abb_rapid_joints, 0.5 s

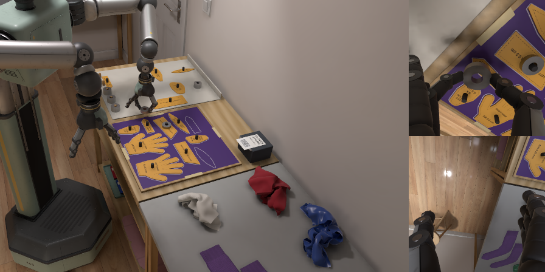R joints 138 47 -131 110 -77 28 85, 492 -302 340, -1 0 -100, 50 87 0, 126, tips 0 -75 145, 23 74 147, 0 74 147, -23 74 147. L joints 91 56 -114 123 -70 -12 -28, 397 269 86, -1 0 -100, 100 -4 -1, 36, tips 0 28 144, 23 -87 141, 0 -25 146, -23 -82 144. Torso joints 794. Base. Camera 1064 -1123 1197, -19 75 -63, 94 32 10
T_ROB_R: MoveAbsJ [138.0,46.9,-130.6,110.4,-77.0,28.1,85.1], vmax, fine, tool0;
T_ROB_R: g_MoveTo 126.1;
T_ROB_R: Set_thumb [0.0,-75.3,145.1];
T_ROB_R: Set_index [23.0,73.6,146.7];
T_ROB_R: Set_middle [0.0,73.6,146.7];
T_ROB_R: Set_ring [-23.0,73.6,146.7];
T_ROB_L: MoveAbsJ [90.8,56.3,-114.3,122.8,-69.6,-11.8,-28.4], vmax, fine, tool0;
T_ROB_L: g_MoveTo 35.6;
T_ROB_L: Set_thumb [0.0,27.8,144.5];
T_ROB_L: Set_index [23.0,-87.2,141.2];
T_ROB_L: Set_middle [0.0,-25.5,146.4];
T_ROB_L: Set_ring [-23.0,-81.9,143.9];
Set_torso [793.8];
Set_base [0.0,0.0,0.0];

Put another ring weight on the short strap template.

T_ROB_R: MoveAbsJ [138.0,47.0,-130.6,110.6,-77.0,28.0,85.3], vmax, fine, tool0;
T_ROB_L: MoveAbsJ [89.3,45.9,-111.4,117.3,-70.3,-10.0,-22.8], vmax, fine, tool0;
T_ROB_L: g_MoveTo 20.6;
T_ROB_L: Set_thumb [0.0,15.7,140.9];
T_ROB_L: Set_index [23.0,-88.8,140.5];
T_ROB_L: Set_middle [0.0,-5.6,140.3];
T_ROB_L: Set_ring [-23.0,-81.5,144.0];
